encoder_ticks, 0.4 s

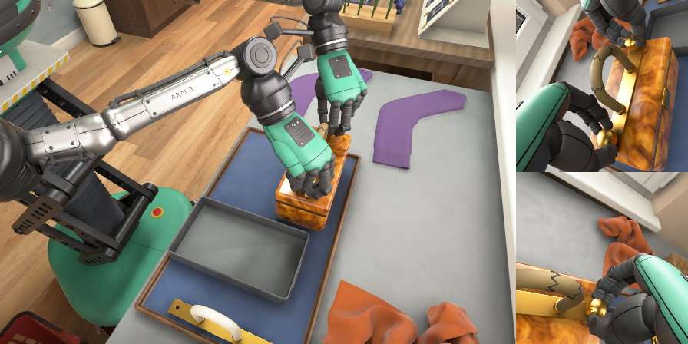R joints 69 5 -66 63 19 -86 77, 637 -15 849, 0 0 -100, 89 -45 0, 17, tips 16 32 123, 23 64 125, 6 63 125, -10 40 59, -21 40 54. L joints 64 25 -47 59 72 -65 -38, 652 138 849, 1 0 -100, -58 81 0, 17, tips 15 -30 124, 23 -61 124, 6 -63 125, -10 -40 59, -21 -39 54. Torso joints 245. Camera 662 -340 1270, -20 60 -78, 96 29 -3
2831,2106,1303,2768,2268,1068,2927,17,16,32,123,23,64,125,6,63,125,-10,40,59,-21,40,54,2778,2331,1517,2719,2866,1310,1617,17,15,-30,124,23,-61,124,6,-63,125,-10,-40,59,-21,-39,54,245

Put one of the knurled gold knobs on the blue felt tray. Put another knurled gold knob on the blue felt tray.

2821,2266,1307,2875,2552,1364,2348,2,17,49,117,22,54,122,5,55,121,-10,41,57,-21,41,51,2717,2366,1478,2929,2474,1307,2345,2,17,-49,118,22,-55,123,6,-53,121,-10,-41,57,-21,-40,52,246
